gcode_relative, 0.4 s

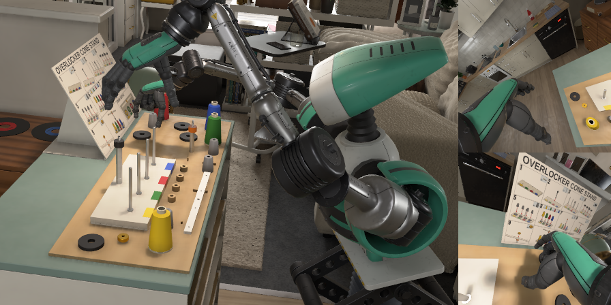R 557 -455 979, 17 11 -98, 75 -66 6, 46, tips 15 5 125, 16 88 125, 6 44 74, -10 40 66, -21 39 59. L 583 121 1251, 0 0 -100, -100 0 0, 96, tips 15 12 123, 21 -106 124, 4 -106 125, -13 -107 122, -28 -104 102. Base. Camera 602 1126 1627, -17 -89 -43, -99 15 8

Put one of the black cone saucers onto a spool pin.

T1 G91 G1 X9.1 Y-79.7 Z-38.8 A6.6 B-3.2 C-9.9 S46.0
